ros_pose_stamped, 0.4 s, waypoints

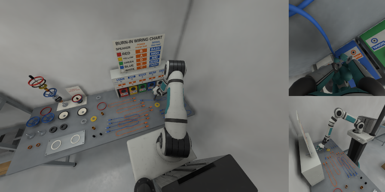R 680 -199 39, 69 0 -72, 72 -3 69, 29, tips 0 33 65, -12 14 90, 11 13 145, -11 14 147, 17 5 82. Base. Camera 13 161 919, 57 -20 -80, -33 -94 0
pose: {position: {x: 0.6798, y: -0.1994, z: 0.0387}, orientation: {x: 0.667, y: 0.646, z: 0.265, w: 0.259}}
gripper: {position: 0.0294}
thumb: {thumb_x: 0.0000, thumb_y: 0.0329, thumb_z: 0.0655}
index: {index_x: -0.0116, index_y: 0.0138, index_z: 0.0896}
middle: {middle_x: 0.0108, middle_y: 0.0130, middle_z: 0.1453}
ring: {ring_x: -0.0113, ring_y: 0.0144, ring_z: 0.1468}
little: {little_x: 0.0168, little_y: 0.0045, little_z: 0.0824}
base: {forward: 0.0000, left: 0.0000, turn_left: 0.000}

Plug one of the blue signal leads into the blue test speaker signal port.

pose: {position: {x: 0.6822, y: -0.2001, z: 0.0399}, orientation: {x: 0.667, y: 0.645, z: 0.266, w: 0.260}}
gripper: {position: 0.0068}
thumb: {thumb_x: 0.0000, thumb_y: 0.0300, thumb_z: 0.0956}
index: {index_x: 0.0059, index_y: -0.0021, index_z: 0.0236}
middle: {middle_x: 0.0023, middle_y: 0.0087, middle_z: 0.1443}
ring: {ring_x: -0.0039, ring_y: 0.0076, ring_z: 0.1436}
little: {little_x: -0.0047, little_y: 0.0048, little_z: 0.0195}
